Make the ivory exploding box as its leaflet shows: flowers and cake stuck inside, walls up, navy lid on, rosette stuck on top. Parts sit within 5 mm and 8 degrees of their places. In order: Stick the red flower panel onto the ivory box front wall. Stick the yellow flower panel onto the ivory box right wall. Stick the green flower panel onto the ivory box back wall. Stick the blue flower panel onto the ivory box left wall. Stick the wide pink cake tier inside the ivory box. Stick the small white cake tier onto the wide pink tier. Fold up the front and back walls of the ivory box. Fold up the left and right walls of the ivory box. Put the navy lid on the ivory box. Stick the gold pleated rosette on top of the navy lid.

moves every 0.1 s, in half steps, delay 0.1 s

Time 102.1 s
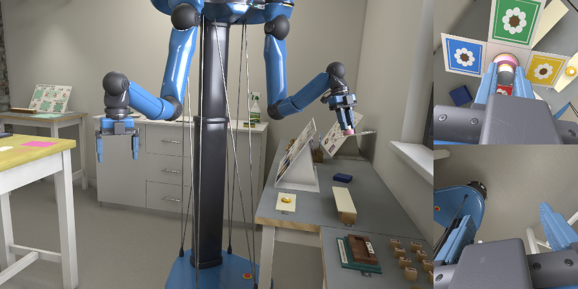C513 R421574501500600500409500458094e451540570 L624553569521593469406511469025e567545636

L432504435495516494500
L425516444501514497500
L422528455508510503500
L421536464515506508500
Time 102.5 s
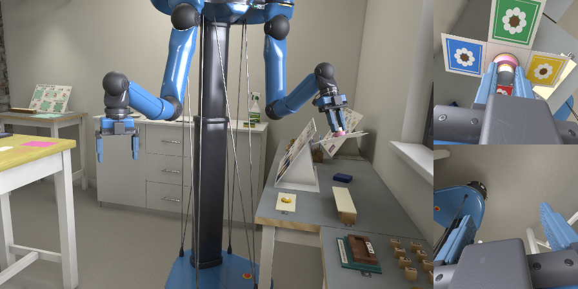C513 R421574501500600500409500458094e451540570 L609554554521590463403515480025e564545635

L419544474516504510500
L422550484516502510500
L421554493516502510500
L424556498515504508500
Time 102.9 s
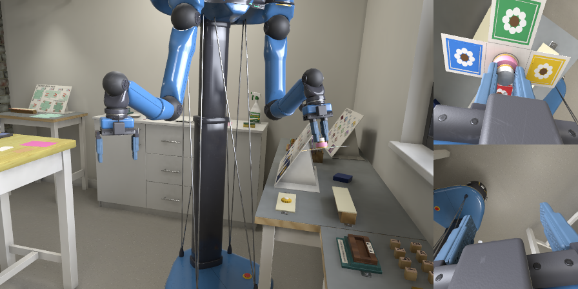C513 R421574501500600500409500458094e451540570 L591564548515595474402511485025e563545632

L426560502515504508500
L426560502515502508500
L426560502515502508500
L426558502515502508500
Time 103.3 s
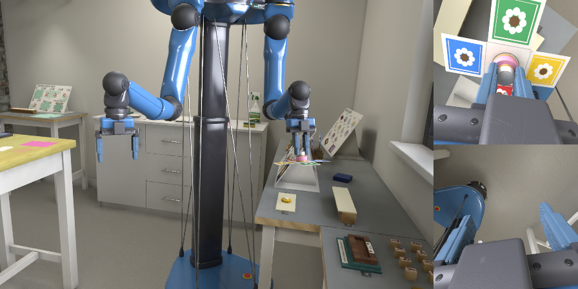C513 R421574501500600500409500458094e451540570 L574577548508599485401507488025e561545632

L427558503513502509500
L429556504513504509500
L444544502511502508500
L461530501507502506500
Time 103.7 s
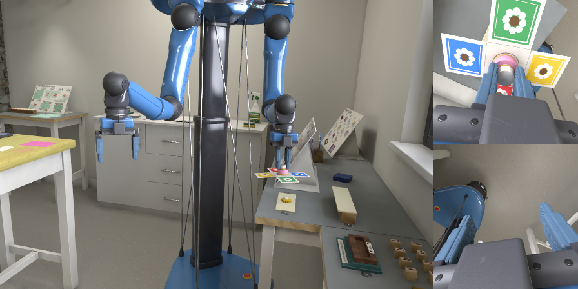C513 R421574501500600500409500458094e451540570 L558591548502600496400502490025e560544630

L480514500
L494504501501500502500
hold
hold
